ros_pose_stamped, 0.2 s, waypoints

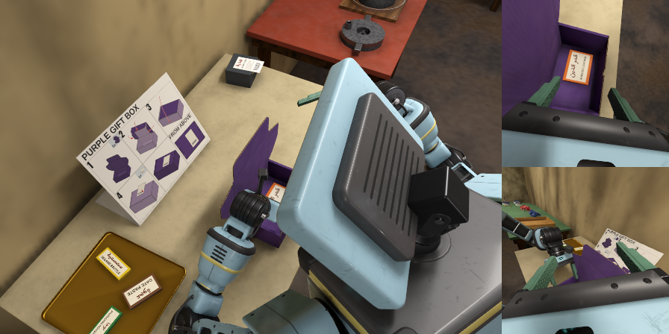R 473 -90 401, 20 97 -14, 92 -14 37, 110. L 449 32 157, 32 -55 -77, -86 -51 1, 89. Base. Camera -29 380 1107, 52 -30 -80, -51 -86 0
right_pose: {position: {x: 0.4732, y: -0.0902, z: 0.4006}, orientation: {x: -0.483, y: -0.580, z: -0.579, w: 0.309}}
right_gripper: {position: 0.1100}
left_pose: {position: {x: 0.4486, y: 0.0317, z: 0.1568}, orientation: {x: 0.819, y: -0.464, z: 0.292, w: 0.169}}
left_gripper: {position: 0.0895}
base: {forward: 0.0000, left: 0.0000, turn_left: 0.000}

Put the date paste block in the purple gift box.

right_pose: {position: {x: 0.4734, y: -0.0903, z: 0.4008}, orientation: {x: -0.483, y: -0.580, z: -0.578, w: 0.308}}
left_pose: {position: {x: 0.4206, y: 0.0742, z: 0.1736}, orientation: {x: 0.797, y: -0.459, z: 0.339, w: 0.198}}
left_gripper: {position: 0.0855}
base: {forward: 0.0000, left: -0.0002, turn_left: 0.000}
